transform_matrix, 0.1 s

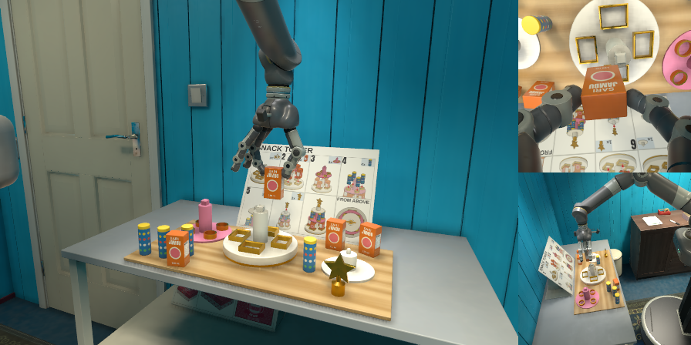R 724 -25 237, -1 3 -100, -18 98 4, 42, tips 0 -34 176, 30 98 175, 0 31 178, -30 98 175. Camera 38 -522 393, 77 61 -19, 62 -78 1
matrix: -0.984 -0.177 -0.013 0.724 -0.178 0.984 0.034 -0.025 0.007 0.036 -0.999 0.237; gripper: 0.042; thumb: 0.000 -0.034 0.176; index: 0.030 0.098 0.175; middle: 0.000 0.031 0.178; ring: -0.030 0.098 0.175

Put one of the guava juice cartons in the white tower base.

matrix: -0.987 -0.158 -0.004 0.745 -0.158 0.987 0.035 0.005 -0.001 0.035 -0.999 0.208; gripper: 0.027; thumb: 0.000 -0.030 0.175; index: 0.030 0.101 0.173; middle: 0.000 0.023 0.176; ring: -0.030 0.101 0.173
